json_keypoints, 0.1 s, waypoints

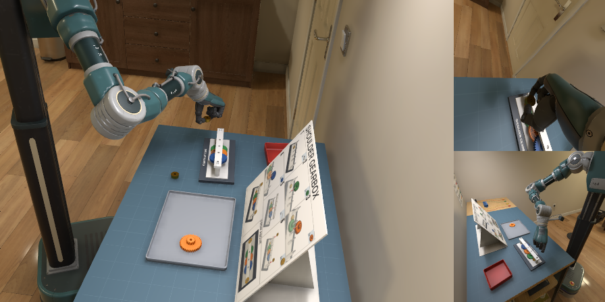R 451 -146 100, 0 0 -100, 89 46 0, 9, tips 18 30 106, 18 63 109, 6 45 63, -10 43 56, -22 42 51. Base. Camera 85 -1275 801, 30 77 -57, 94 -32 7
{"arm": {"points": [451.5, -145.7, 220.0, 438.1, -152.6, 100.0, 463.9, -139.3, 99.9], "thumb": [17.6, 30.0, 106.4], "index": [18.0, 63.2, 108.6], "middle": [6.1, 44.8, 62.8], "ring": [-10.1, 42.7, 55.9], "little": [-21.9, 42.1, 51.1]}, "base": [0.0, 0.0, 0.000]}

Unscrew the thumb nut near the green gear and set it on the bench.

{"arm": {"points": [390.0, -140.3, 216.0, 380.0, -139.1, 96.1, 399.8, -142.1, 96.0], "thumb": [17.6, 37.5, 102.9], "index": [19.2, 52.7, 103.5], "middle": [6.0, 43.7, 64.1], "ring": [-10.2, 42.9, 55.6], "little": [-21.2, 41.2, 51.8]}}
